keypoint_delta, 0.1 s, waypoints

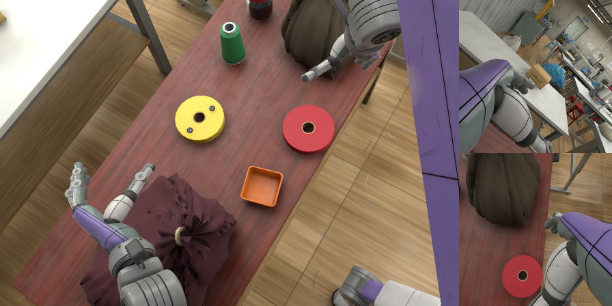R 110 717 435, -53 84 -14, 65 51 56, 96, tips 15 -36 107, 21 130 107, 4 130 108, -13 131 104. L -251 616 214, 8 25 96, 100 -8 -6, 96, tips 15 12 123, 21 -106 124, 4 -106 125, -13 -107 122. Camera 941, -10 93 36, 99 11 0

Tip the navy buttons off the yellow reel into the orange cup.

R501507514495471476468494481t500500500i500500501r500499500 L500500500
